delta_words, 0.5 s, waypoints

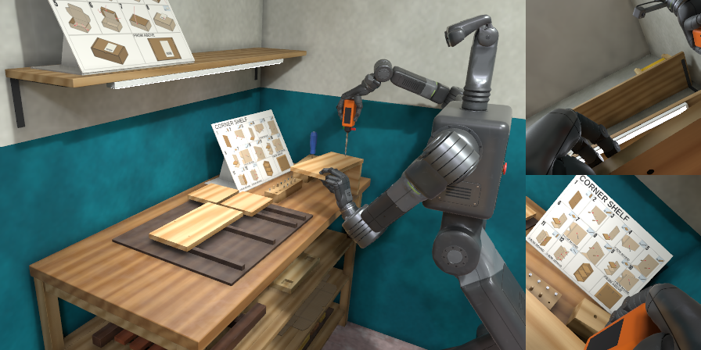R 353 375 1769, -3 100 2, -87 -4 49, 36, tips 14 19 124, 21 70 125, 5 71 125, -12 68 121, -28 67 109. L 240 542 1532, -73 -20 66, -16 98 13, 11, tips 12 -34 123, 22 -61 124, -1 -59 125, -10 -43 56, -22 -42 51. Base. Camera 689, 1 34 94, 100 -3 0

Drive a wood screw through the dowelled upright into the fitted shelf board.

R right 2 down 21 away 1 tipright 1 close 15t503526493i499485496m499491497r501496499l500500500 L left 1 up 1 near 1 tipaway 0 close 11t503476490i499503499m505517491r500500500l500500500 B500500500
